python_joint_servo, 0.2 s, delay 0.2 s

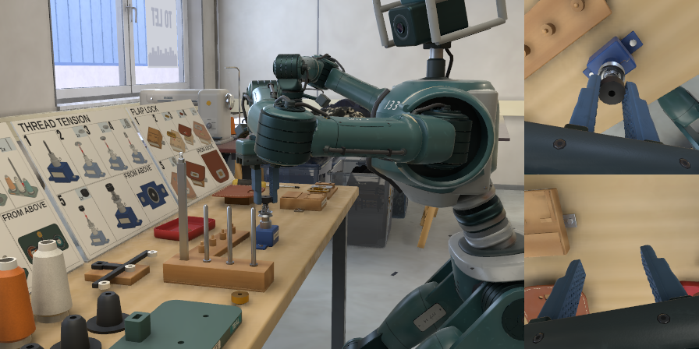R joints 116 38 -94 120 -66 91 -99, 346 -112 154, 0 0 -100, 0 100 0, 58. L joints 95 36 -82 116 99 -98 -161, 376 107 98, -1 0 -100, -88 -48 1, 24. Torso joints 261. Base. Camera 233 1295 358, 12 -98 -17, -99 -12 -1
right.servo_j([2.031, 0.667, -1.634, 2.086, -1.150, 1.589, -1.729])
right.gripper.move(0.058)
left.servo_j([1.650, 0.631, -1.424, 2.026, 1.721, -1.718, -2.802])
left.gripper.move(0.024)
torso.move(0.261)
base.move(0.000, 0.000, 0.000)

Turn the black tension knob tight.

right.servo_j([2.030, 0.667, -1.635, 2.087, -1.151, 1.588, -1.729])
left.servo_j([1.654, 0.632, -1.431, 2.024, 1.725, -1.714, -2.847])
left.gripper.move(0.035)
